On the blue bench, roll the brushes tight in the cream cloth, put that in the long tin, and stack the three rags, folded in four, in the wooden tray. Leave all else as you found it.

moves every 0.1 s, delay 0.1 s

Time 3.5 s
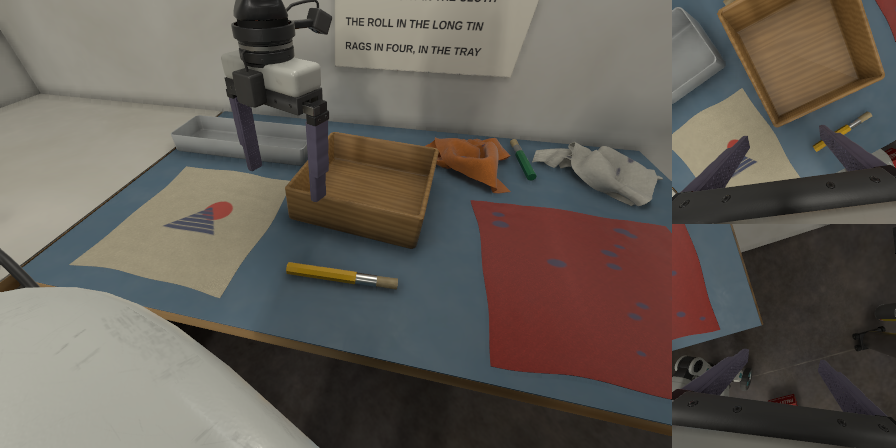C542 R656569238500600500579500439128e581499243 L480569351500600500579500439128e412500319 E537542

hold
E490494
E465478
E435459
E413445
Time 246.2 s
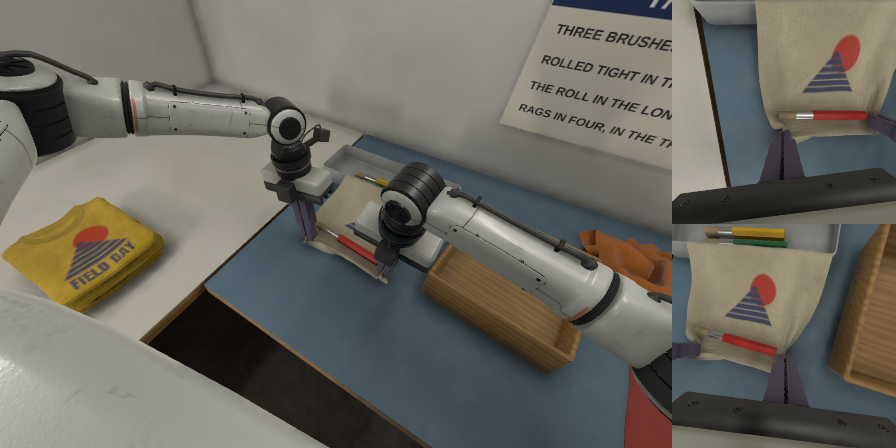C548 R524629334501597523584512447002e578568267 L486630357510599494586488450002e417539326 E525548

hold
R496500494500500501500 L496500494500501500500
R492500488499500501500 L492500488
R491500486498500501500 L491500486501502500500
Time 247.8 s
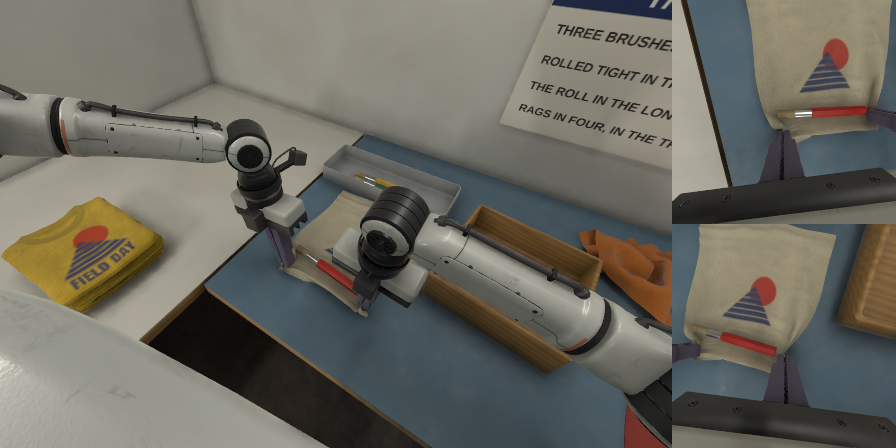C548 R513630317495599515583512445002e577574264 L475630339511599493582488445002e401539318 E525548

R493500490e499499501 L494500491
R493500490498500501500 L494500491
R494501490 L495501491
R494501490498500501500 L494501491500500501500
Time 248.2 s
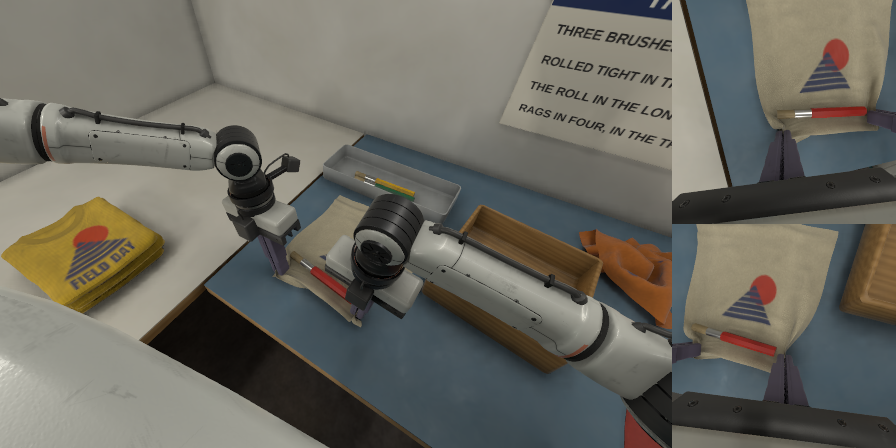C548 R510630312494599512583512445002e577574264 L472631335511599493582488445002e398539316 E525548

R494501490 L494501491
R494501490498500501500 L495501492
R494501491 L495501492
R494501491498500500500 L495501492
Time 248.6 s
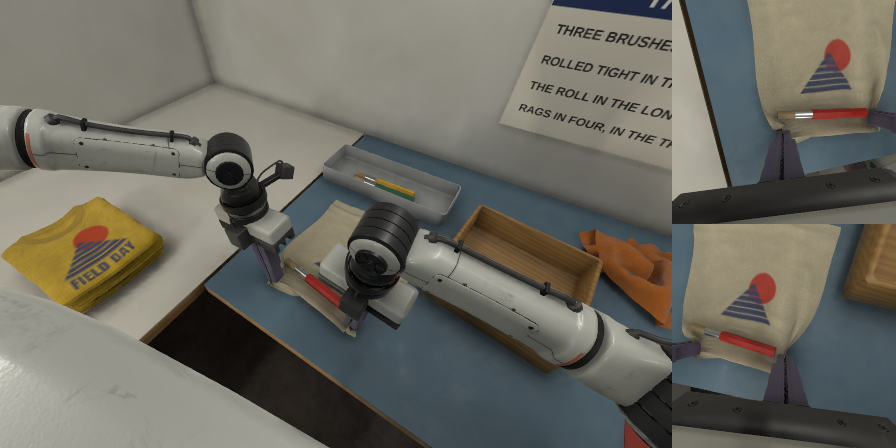C548 R507631308493599510582512445002e576576263 L470631331510599493582488445002e395540314 E525548

R494501491498500500500 L495501493
R494501491 L495501493500500501500
R495502492498499501500 L496501493
R495502492 L496501493
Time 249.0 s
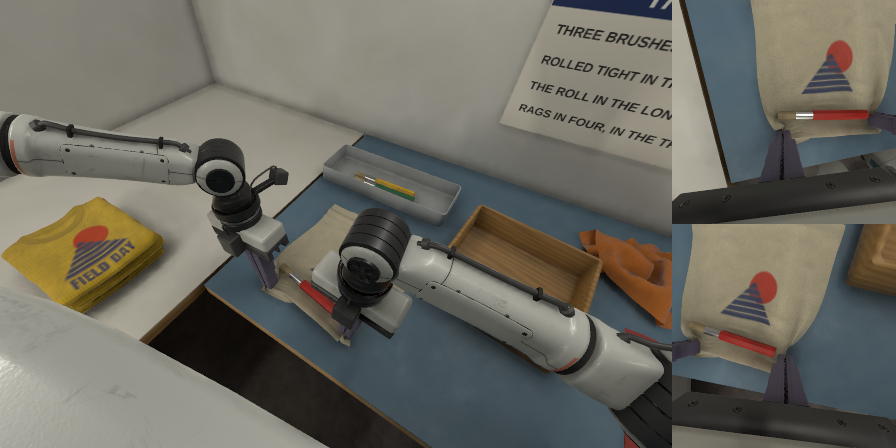C548 R504631304492599508582511444002e575577263 L467631328509599494583489445002e393540312 E525548

R495502493 L496501494
R497502495499500500500
hold
hold
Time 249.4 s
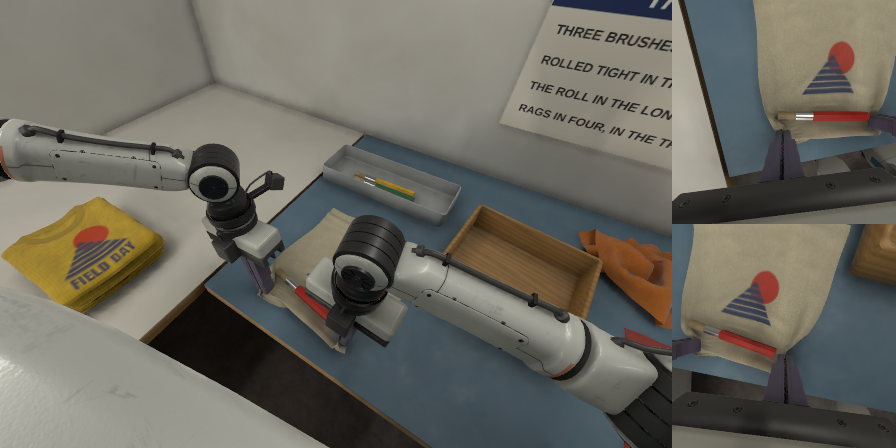C548 R502631301492599507583511445002e574578263 L466631326509599494583489445002e391540311 E525548

hold
R502499501 L500498501
R502497502 L501496502
R503496504500500501500 L502495503
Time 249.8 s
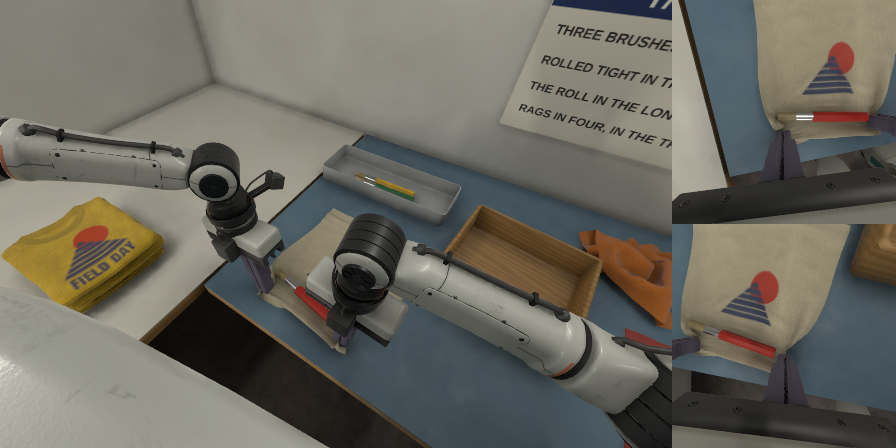C548 R503631301491599506583510445002e574578263 L466631326509599493583489445002e391540311 E525548

R502495504 L502495503
R502494503 L502494502500500499500
R502494503 L501494502
R502494503 L501494502
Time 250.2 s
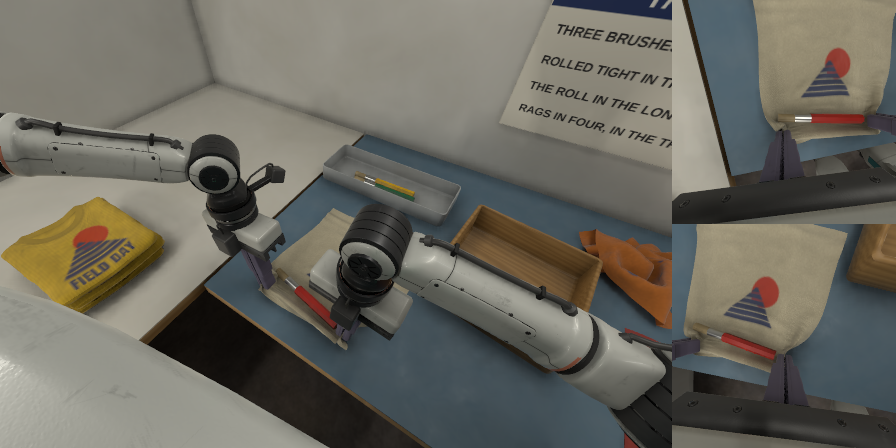C548 R504628302490599506583511445002e575577263 L467628327510599493583488445002e391539311 E525548

R502494502 L501494502
R501493502501500501500 L501494501
R500493501 L501493501e500495501
R501493501 L501493501e500495501
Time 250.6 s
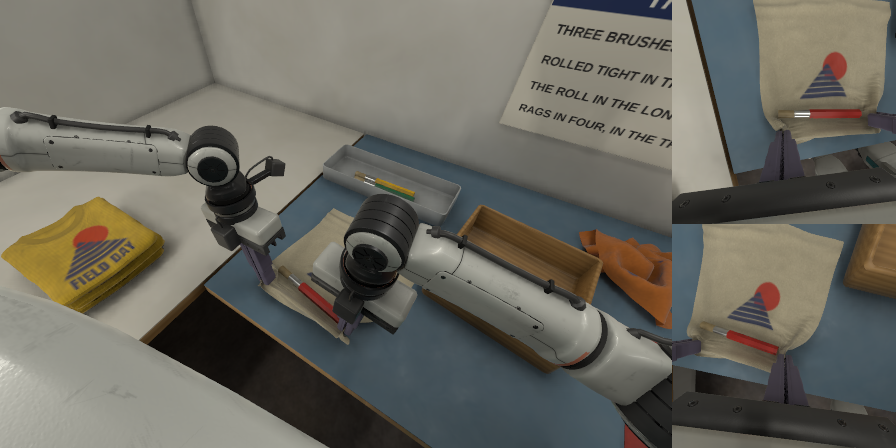C548 R504625304490599507583512445002e575576264 L467625327510599493583488445002e391538311 E525548

R501493501 L501493501e499498499
R500492501 L500492500e499499498
R500491501 L500491501e499495498
R500491500 L501491501e500496500
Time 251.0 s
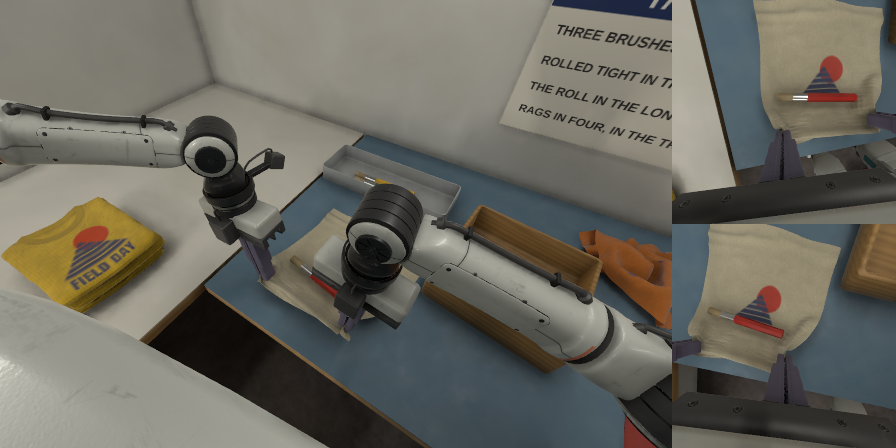C548 R505622304490599507583512445002e575574265 L467622328510599494583488445002e391537311 E525548

R500492500 L501492500
R501492501 L500492500
R501491501 L500491501
R501491501e502490504 L501492502
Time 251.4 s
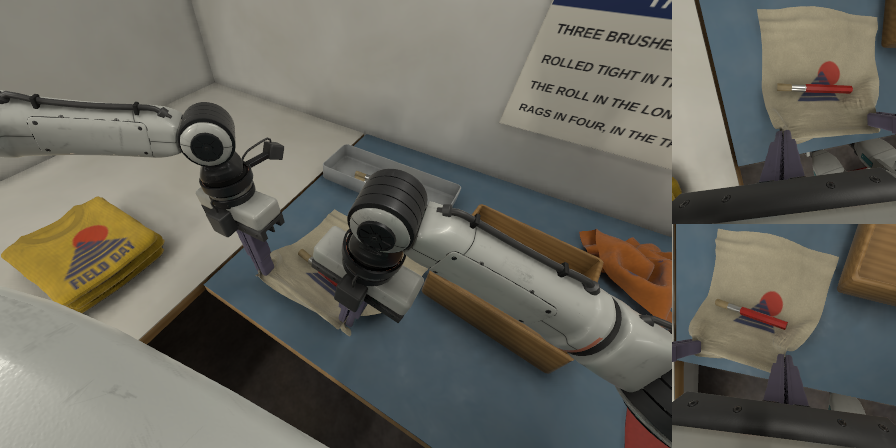C548 R505618304490599507583512445002e575573265 L468618328510599493583488445002e391536311 E525548

R501492502e503486505 L501493502
R501493502e503487505 L502493502
R502493503e503489504 L502492503
R503493504e502492503 L502492504
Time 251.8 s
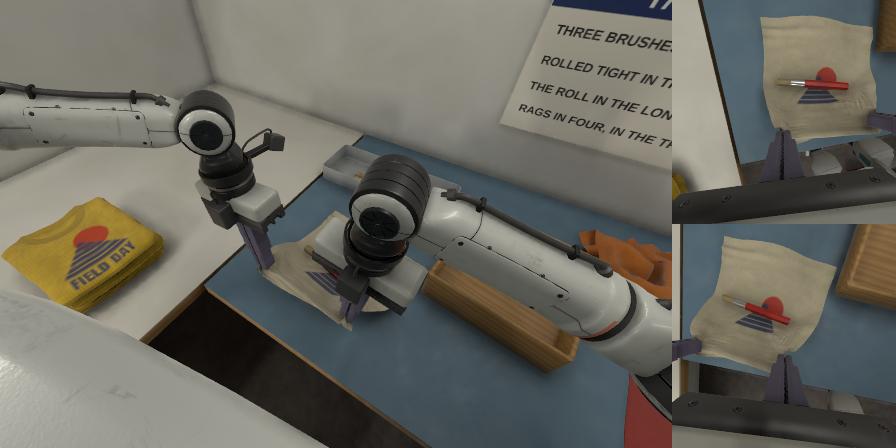C548 R505615305490599507583512445002e577568267 L468615329510599493583488445002e391535311 E525548

R503493504 L503492505
R504492505 L504493505
R504492506 L504493505
R504493506 L504493506
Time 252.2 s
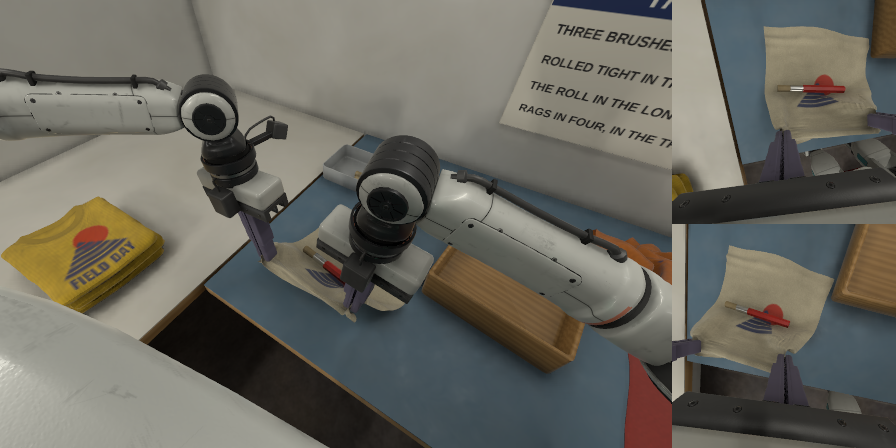C548 R507611307490599507582513445002e577565268 L470611331510599493583488445002e392534312 E525548

R504493506 L504493507
R504493507 L505493507
R505493508 L505493507
R505493508 L505493508
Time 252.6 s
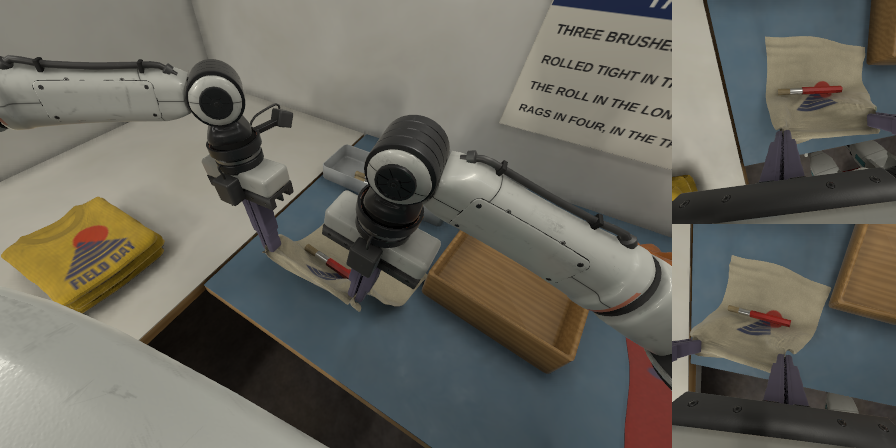C548 R509608310490599507583512445002e578563269 L472608334510599493583488445002e395533313 E525548

R506493508 L506493509
R506493509 L506493509
R506493509 L506493509
R506493509 L506493509
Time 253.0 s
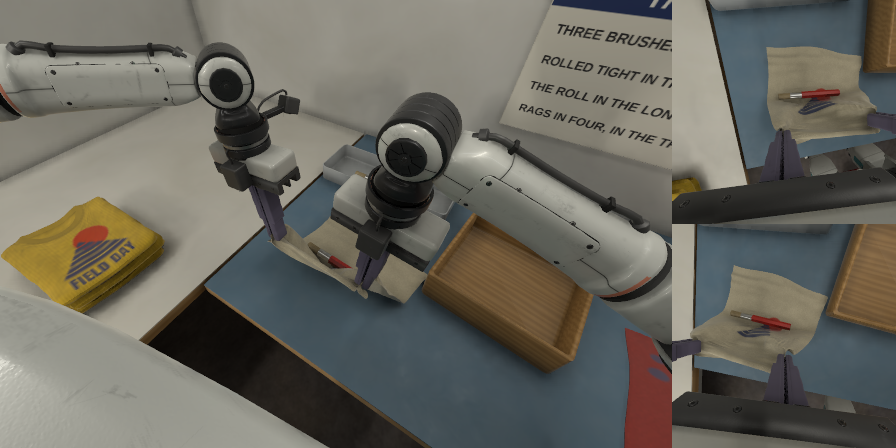C548 R511605314490599507582512445002e578561269 L474605338510599493583488445002e397532316 E525548

R506494509 L506494509
R504497506
L501499502
hold
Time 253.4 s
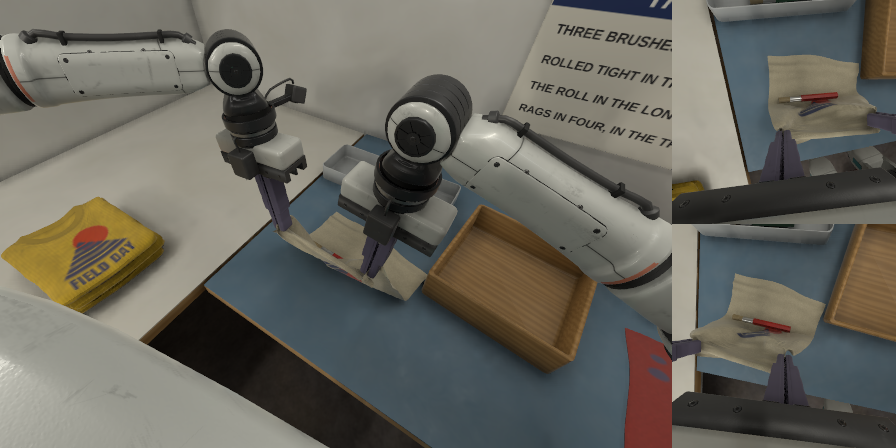C548 R513603317490599507583512445002e578559270 L476603341510599493582488445002e400531317 E525548

hold
hold
R496504496499500500500 L495505495
R492508493 L491509491499500500500
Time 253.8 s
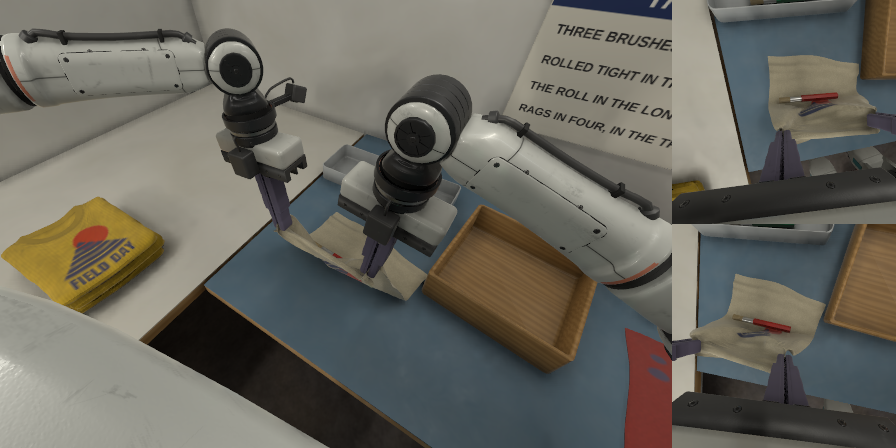C548 R513604316490599506582512445002e578559270 L476604340510599493582488445002e399531317 E525548

R491510492499500501500 L490510490498500500500
R491510492 L491509491498501501500
R492509492498500501500 L492509491
R492509492498500501500 L492509490499500501500
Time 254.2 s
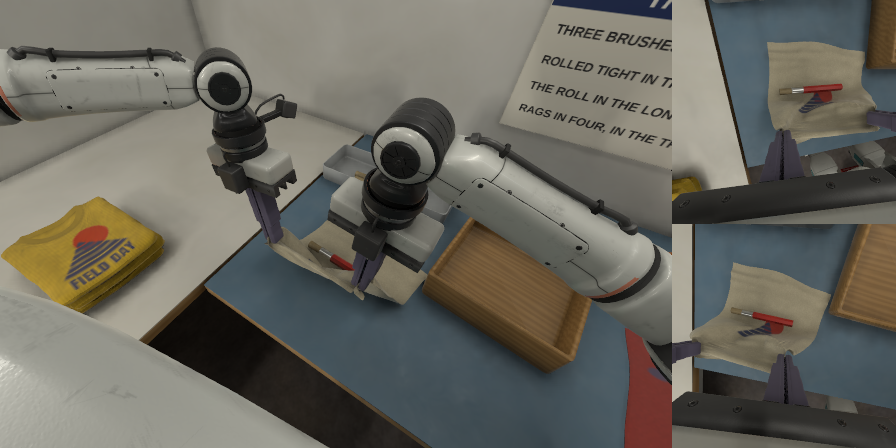C548 R509607313489599505582512445002e577561270 L472607336509599491582488444002e397533315 E525548

R492509491498500501500 L491509491498499501500
R492509491498500501500 L492509491498500501500
R493509492498500501500 L492509490498500502500
R493509492498500502500 L492509490498500502500e496500497
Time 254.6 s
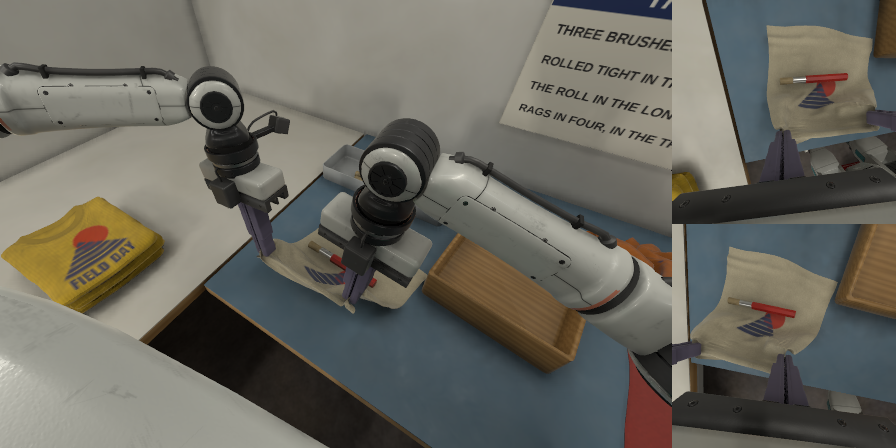C548 R506611309487599502582512444002e575564269 L468611332507599489583488445002e394534313 E525548

R494508492 L493508491498500501500e497498497
R495508493498500501500 L493507491498500501500e496502497
R495508493498500501500 L493508491498500501500e497503497
R494508492498500502500 L494509491498501501500
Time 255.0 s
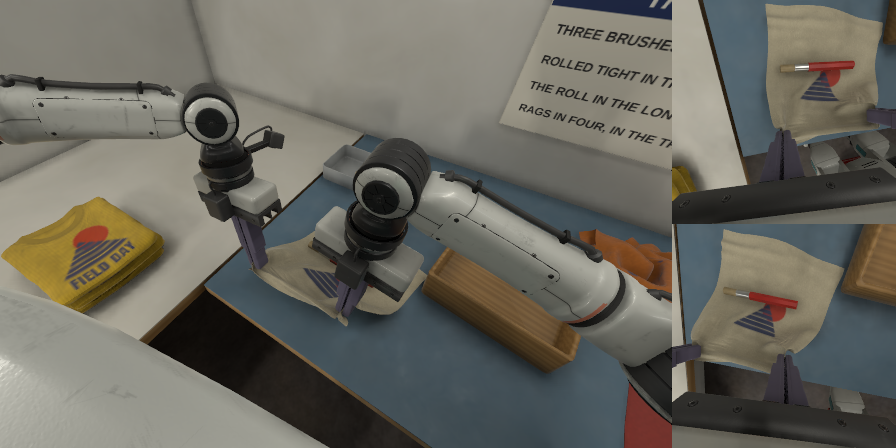C548 R503615306485599499582512444002e575568268 L465615328505599486583488446002e392535312 E525548

R495508492498500502500 L494508490498501502500
R495508492497500502500 L494507490497500502500
R495508492497500502500 L494508491497500502500
R495508493497500502500 L494508492497500502500
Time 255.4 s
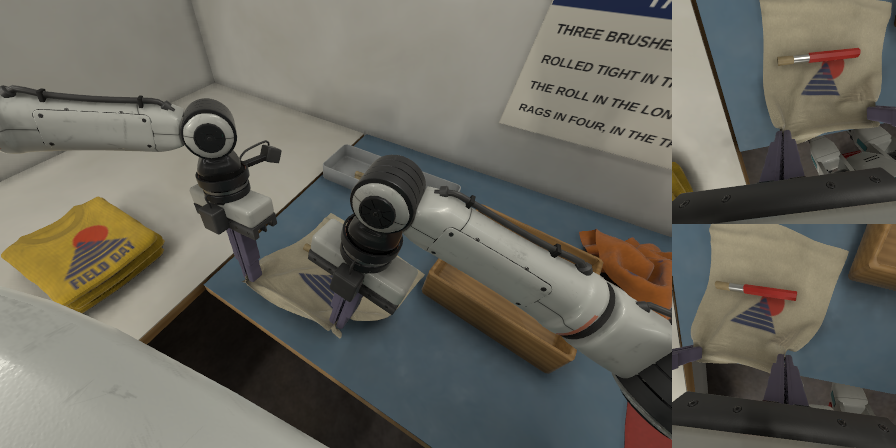C548 R500619302482598495581512443002e574571266 L462619323502598481583488446002e391536311 E525548

R496508493497500502500 L494508491497500502500
R495508493497500502500 L494508491497500502500
R495507493497500501500 L494507491497500502500
R495507493497500502500 L494507492497500502500
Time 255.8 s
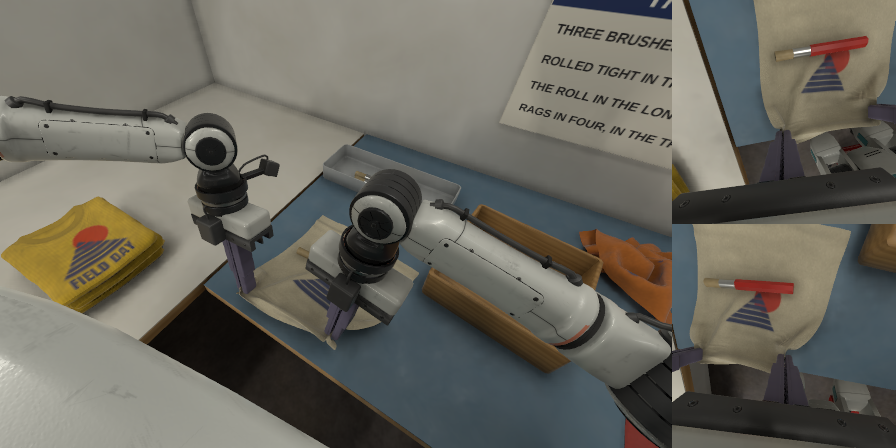C548 R498622299479597491581512443002e574573265 L459622320500597478584488446002e391537311 E525548

R496506493498500502500 L495507492498500502500
R497506494498500502500 L495506492498500502500
R496506494497500502500e500501499 L495505491497500502500
R495505493497500502500 L494505491497500501500
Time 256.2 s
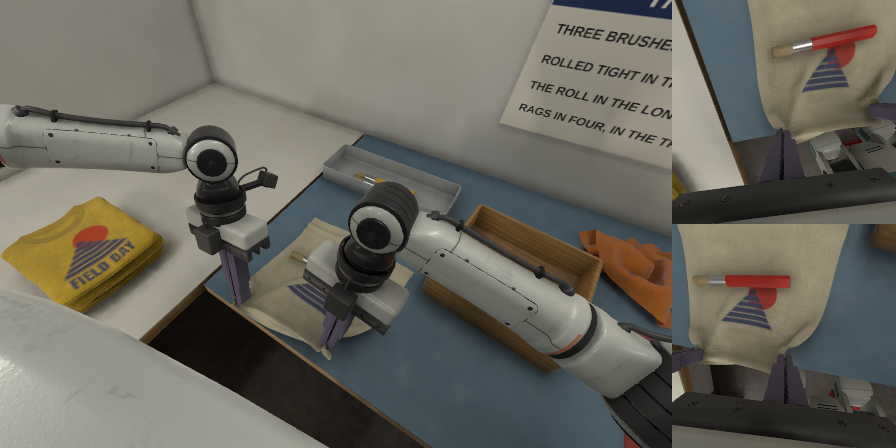C548 R496625296477596487581512442002e573576264 L457625316497596474584489447002e391538311 E525548

R495504493498500501500 L495505492497500501500
R496505493498500501500 L495504492498500502500
R496504494497500502500 L495504493498500502500
R496504494497500502500 L495504493497500502500
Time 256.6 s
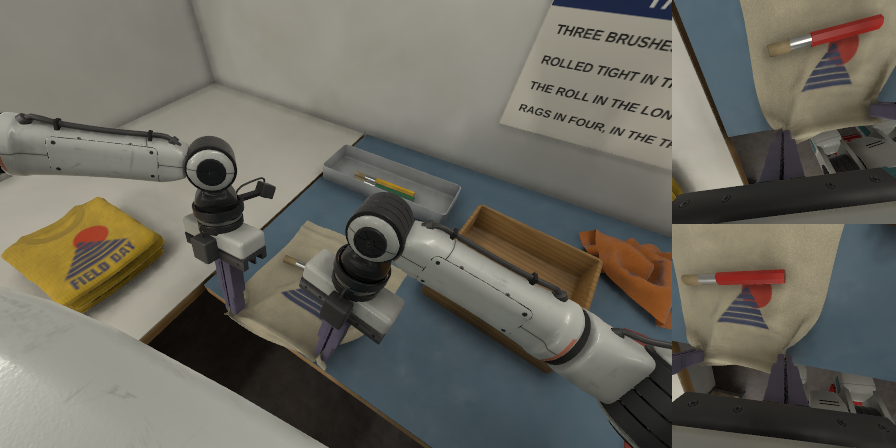C548 R494628293474595483580512442002e573578263 L454628312494595470584489448002e391539311 E525548

R496504494498500501500 L495504493
R496503493498500501500 L495503493498500501500
R495503493498500502500 L495503493498500501500
R496503494498500502500 L495503493498500502500
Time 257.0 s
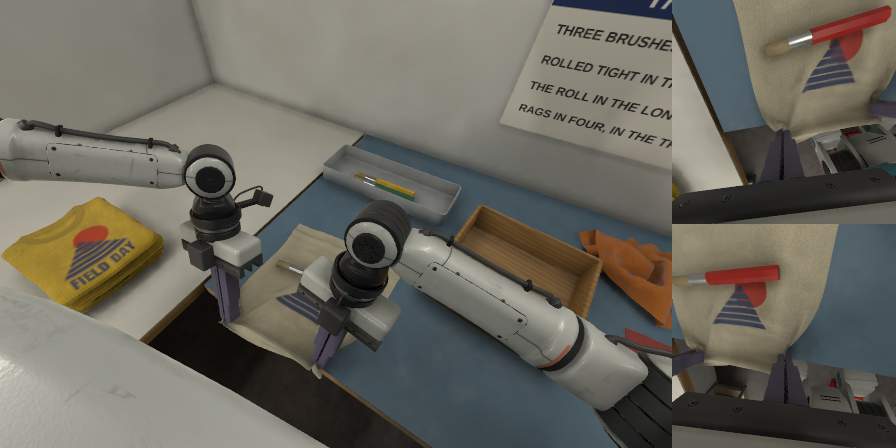C548 R493629291472594480580511441002e573579263 L452629309493594467585488448002e390539310 E525548

R496503494498500501500 L495503493498500502500
R496502494498500501500 L495503493498500501500
R496502494498500502500 L495502493498500501500
R496502495498500502500 L496502494498500501500
